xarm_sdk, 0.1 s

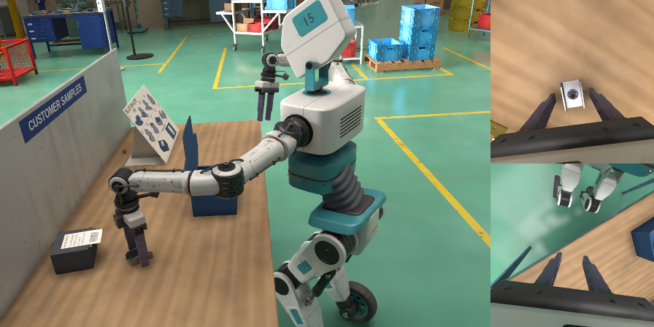R 431 -166 157, 0 25 -97, 0 97 25, 52. L 290 713 14, -1 0 -100, -96 29 1, 84. Base. Camera -663 1332 820, 57 -70 -43, -79 -61 -6
right.set_servo_cartesian([430.8, -166.3, 156.7, 165.5, -0.1, -180.0])
right.set_gripper_position(347)
left.set_servo_cartesian([290.5, 713.2, 14.2, 179.7, -0.4, -107.0])
left.set_gripper_position(559)
base.move(0.0, 0.0, 0.0)

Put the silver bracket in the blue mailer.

right.set_servo_cartesian([430.7, -166.3, 156.6, 165.5, -0.1, -179.9])
left.set_servo_cartesian([290.4, 713.1, 15.2, 179.9, 0.1, -107.0])
left.set_gripper_position(293)
base.move(0.0, 0.1, 0.0)
